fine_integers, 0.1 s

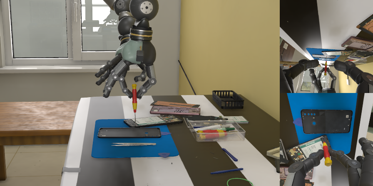R 358 48 800, -10 2 -99, -99 -5 10, 5, tips 0 -12 144, 23 78 145, 0 11 146, -23 78 145. L 348 270 788, 0 -71 -71, 100 0 0, 29, tips 0 24 129, 23 -102 129, 0 -23 131, -23 -103 129. Base. Camera 321 -1054 1051, 4 97 -22, 100 -4 0
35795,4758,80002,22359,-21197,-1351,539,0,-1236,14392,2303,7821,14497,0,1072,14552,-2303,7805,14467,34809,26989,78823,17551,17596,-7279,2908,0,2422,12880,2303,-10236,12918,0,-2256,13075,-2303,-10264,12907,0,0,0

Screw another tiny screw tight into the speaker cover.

35972,4703,79734,16474,-26328,-1660,0,0,723,13408,2303,7789,14511,0,-1803,12901,-2303,7830,14463,34819,27009,78809,17560,17608,-7267,2910,0,2410,12885,2303,-10162,13002,0,-2267,13067,-2303,-10256,12916,-2,-1,-1
